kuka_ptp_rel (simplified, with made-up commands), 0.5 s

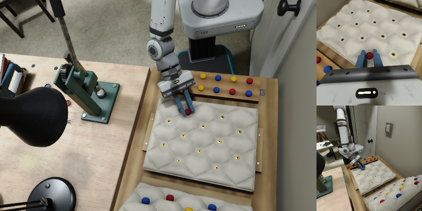R joints 33 26 126 101 37 37, 565 -170 24, 71 24 -66, 32 -95 0, 20. Torso joints 477. Camera 888 -179 738, -44 -11 -89, 9 98 -16

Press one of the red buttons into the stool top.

PTP_REL {A1 -0.07, A2 -1.76, A3 0.29, A4 -1.44, A5 -0.47, A6 2.22}
GRIP(35.4)
